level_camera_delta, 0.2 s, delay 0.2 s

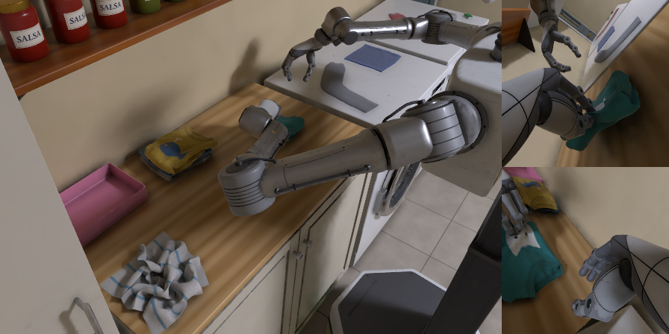R 165 783 1359, -10 98 -15, -99 -9 7, 39, tips 14 23 134, 25 79 135, 7 79 135, -12 79 132. L 49 844 1156, -11 87 48, -48 38 -79, 0, tips 19 -50 132, 27 -63 136, 5 -61 136, -12 -55 132. Base. Camera 915, 0 67 75, 100 0 0

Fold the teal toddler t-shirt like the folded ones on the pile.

R500500500500500500501t500500500i500500500m500499500r500500500 L501494503500501500500t503471484i494523489m500511494r500500500 B500500500
